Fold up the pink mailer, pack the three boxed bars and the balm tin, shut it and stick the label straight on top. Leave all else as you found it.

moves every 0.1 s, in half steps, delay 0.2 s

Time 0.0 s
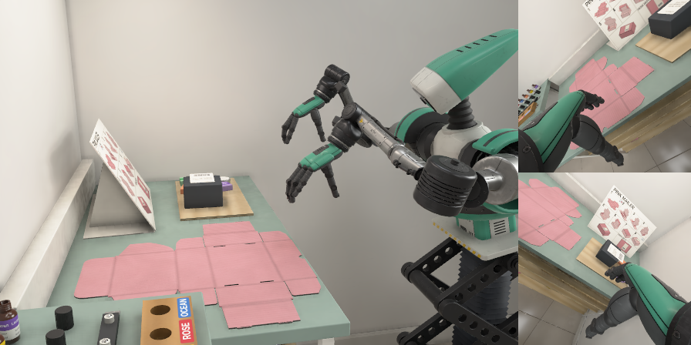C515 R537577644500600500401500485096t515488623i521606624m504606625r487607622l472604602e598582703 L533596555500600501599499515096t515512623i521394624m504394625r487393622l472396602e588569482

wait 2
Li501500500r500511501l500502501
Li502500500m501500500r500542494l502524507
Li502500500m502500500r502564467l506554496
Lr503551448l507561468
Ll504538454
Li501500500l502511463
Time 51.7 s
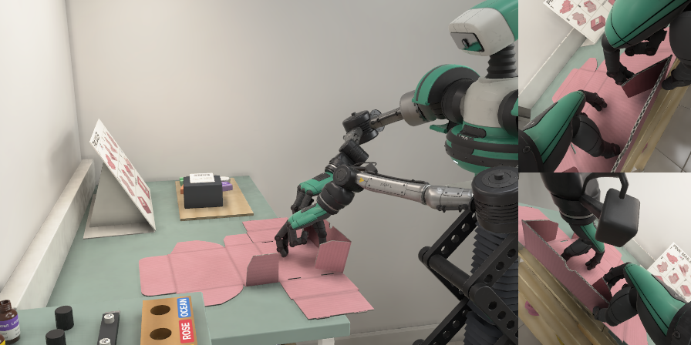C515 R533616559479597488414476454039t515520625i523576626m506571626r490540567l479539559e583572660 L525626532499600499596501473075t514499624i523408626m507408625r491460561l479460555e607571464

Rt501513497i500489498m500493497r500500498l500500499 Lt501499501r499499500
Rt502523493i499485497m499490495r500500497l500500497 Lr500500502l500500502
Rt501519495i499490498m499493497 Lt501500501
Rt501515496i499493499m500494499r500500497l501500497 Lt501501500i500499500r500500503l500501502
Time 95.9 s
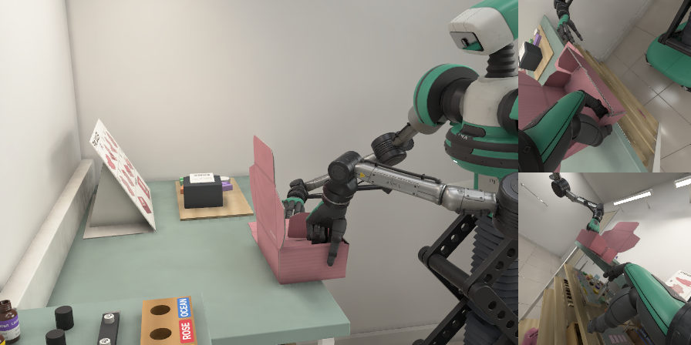C515 R527644618484571432483430431090t515494624i523599626m506599625r490540566l479539560e609591665 L538618505488593466515467407005t515462623i522442625m509442622r490457556l479459551e614572458

hold
hold
hold
Lt503466482m496516492
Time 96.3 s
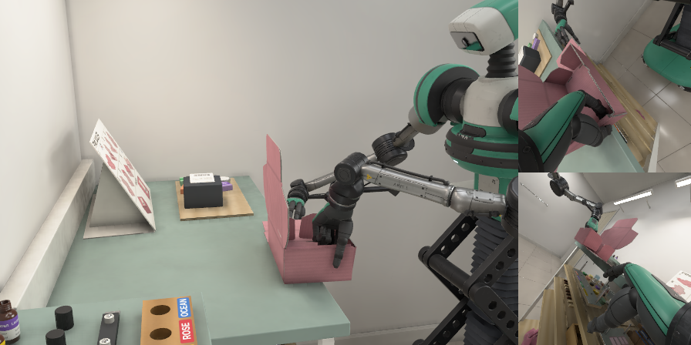C515 R527644617484571432483430431090t515494624i523599626m506599625r490540566l479539560e610591665 L540618503487593467512468406005t515462623i522442625m509442622r490457556l479459551e617572456

R499500498
R504498488
R516498468500502500500
R524496457
R528496451500502500500
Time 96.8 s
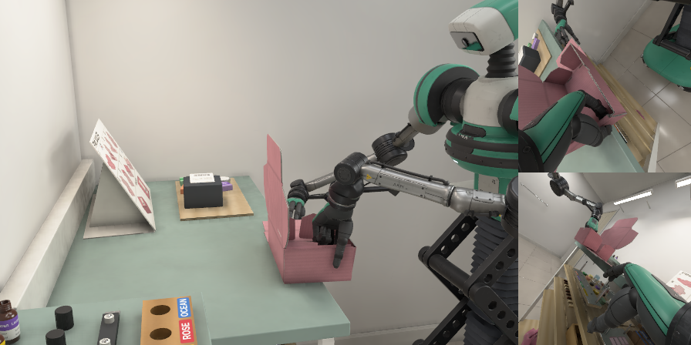C515 R528644616484571432483430431090t515494624i523599626m506599625r490540566l479539560e610592665 L540619503487593466512468406005t515462623i521442625m509442622r490457556l479459551e617572456

R520484463i500499500
R510464481504498500500e512478525
R500448496509496501500t500502500i501500500m500499500e502464533 L500500500498500501500
R498444501509494501500t500507501i500498500m500496500r500500499l500500499e497462531
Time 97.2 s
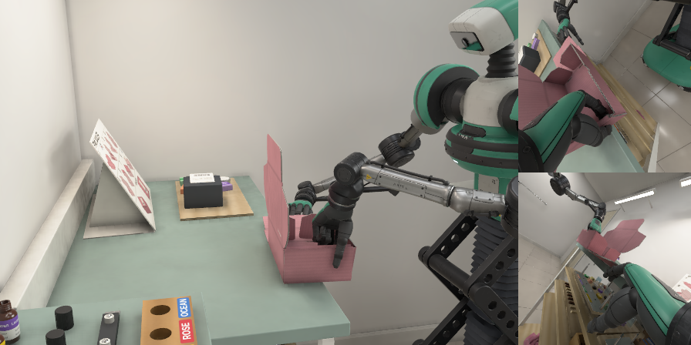C515 R533643607483571432482430431090t515494624i523599626m506599625r490540566l479539560e617592667 L540619503487593466512468406005t515462623i521442625m509442622r490457556l479459551e617572456

R499444498509494501500t500513502i500495501m500494500r500500497l501500497 Lt504466482i499518492m496517491
R501442491509494501500t501516501i499492501m500492500
R501440485510494503500t500496499i500501500m500503500r500500501l500500501
R500440483510492503500m500506500l500500502 Lt503465481i497515493m495518490
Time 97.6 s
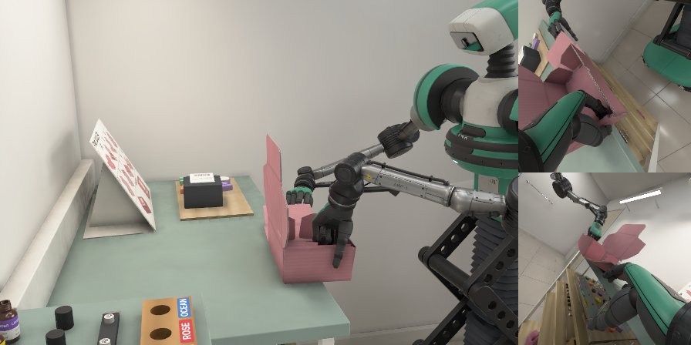C515 R533632607485576436485435426080t515501625i524596626m506594625r490540565l479539559e616584673 L540618503487593467512468406005t515462623i522442625m509442622r490457556l479459551e617572455

R500444478510492503500i501503499m500508500
R503446473510492503500t500496499m500505499e484464515
R503450469509494501500i500502500m500501500e483466513 Lt504466482m499515492
R501450468509494501500t500506501i499500500m500496500r500500499e481472507
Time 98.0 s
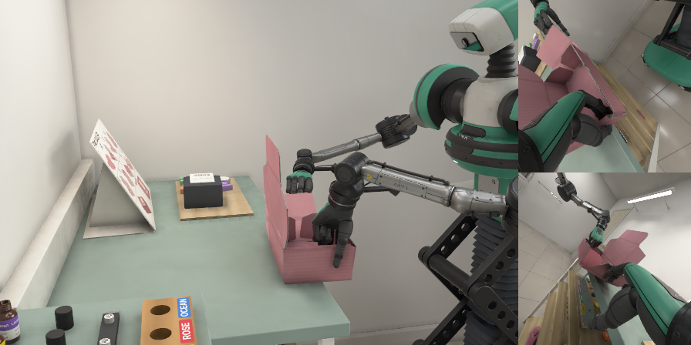C515 R533620603486580441490440421083t515498625i524597626m506596626r490540566l479539559e615577677 L540618503487593467512468406005t515462623i524442625m506442622r490457556l479459551e617572455

R502452465510492503500t501514501i499495501m500492500r500500497l500501498e482480503
R504456460510492503500t501523501i499490501m500489499l501500497e478484498 Lt503465481m497517491
R505462456510492503500t501521499i500489501m500490499r500500497l501500497e476492494
R504462454510492503500t499490499i501502499m500505500r500500502l500500502e473496491
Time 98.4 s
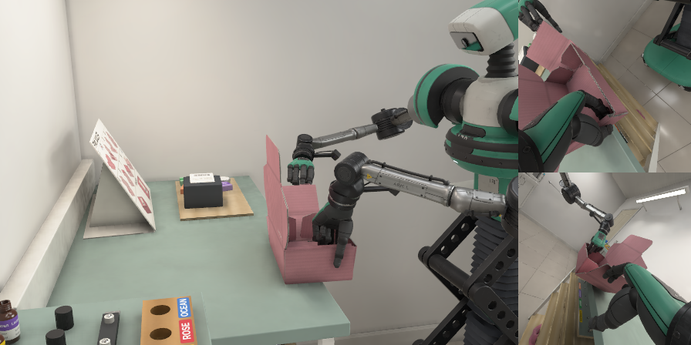C515 R533608596488584447496447415071t515506625i523594626m506591625r490540564l479539558e610570679 L540618503486593466512468406005t517462623i525442625m509442622r490457556l479459551e617572455

R503466452510492503500t499483499i501504499r500500502e472502487 Lm501514493
R504472449508492504500m500511500e470506482
R506478448508490504500t500495499i500500499m501505500r500500502
R506480447510490503500 L502502499497500499500m499515491
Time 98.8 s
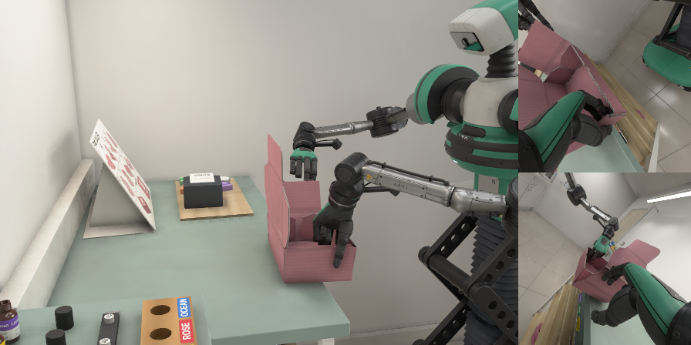C515 R534601586489588453502453412073t515504625i524592626m506591625r490540565l479539559e604571676 L540618503486593466512468406005t516462623i524442625m505442622r490457556l479459551e617572455

R503484445506492504500i500501500m500501500
R499490445500494506500t500508501i500498501m500496500r500500499
R497500448498496505500t501513501i500495501m500493500r500500497l500500497 Lm501514493
R497508452497498503500t501519499i499491500m500490499l501500497
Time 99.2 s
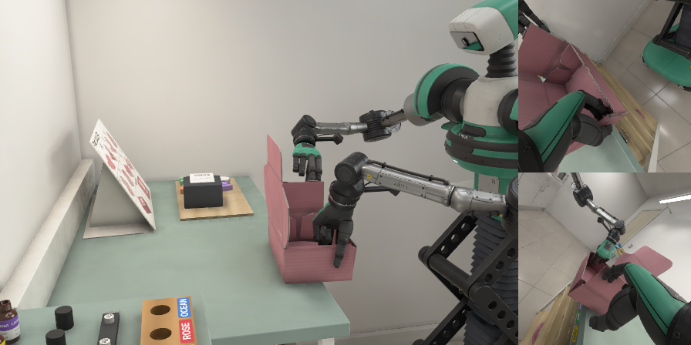C515 R535598575490590457509458410076t515502624i524592625m507594625r490540566l479539559e597574670 L540618503487593466512468406004t516462623i524442625m504443622r490457556l479459551e617572456

R498514456496500501500t501513499r500500497
R497522458t499490499i500504499m500502500r500500502l500500502 Lt502466481m499515491
R498526460t499485500l500500502
R499530462504500500500i501509499 L500502500
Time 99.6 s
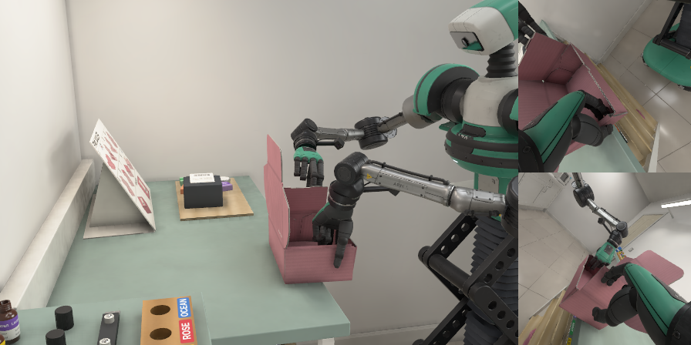C515 R534599565489588455511456411049t516520624i523582626m506584624r490540563l479539557e593579664 L540618503486593466512468406005t517462623i525442625m507442622r490457556l479459551e617572456

R496530467509502501500t500498500i501504500m500499500l500500501
R496532472511502502500
R496532478514500503500t500504500i500496500m500495500 Lm497517491
R497532486518500504500t501510500i499494500r500500499
